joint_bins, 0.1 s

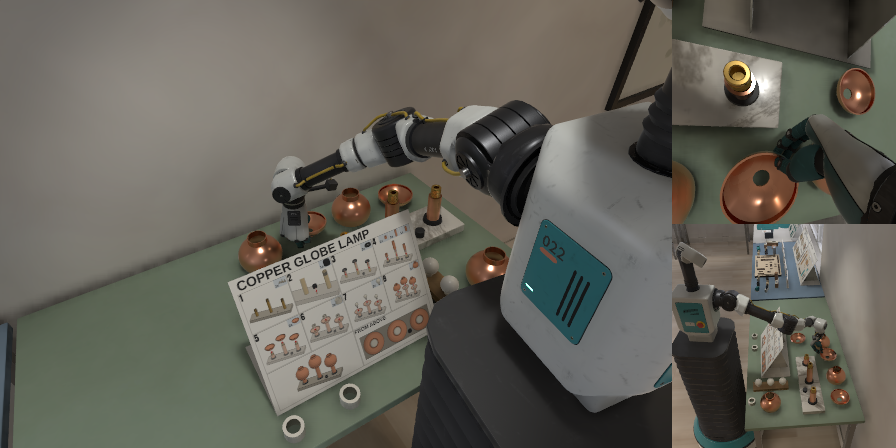R joints -20 67 65 81 -62 -94, 164 -705 63, -23 -52 -83, 33 76 -56, 0, tips 15 41 124, 24 54 125, 6 55 125, -10 40 60, -21 40 55. Torso joints 457. Base. Camera 372 196 857, -24 -73 -64, -93 35 -5

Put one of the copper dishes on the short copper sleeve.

134 134 132 128 121 155 0 128 128 128 128 128 128 128 128 128 128 128 127 128 128 127 128 128 128 128
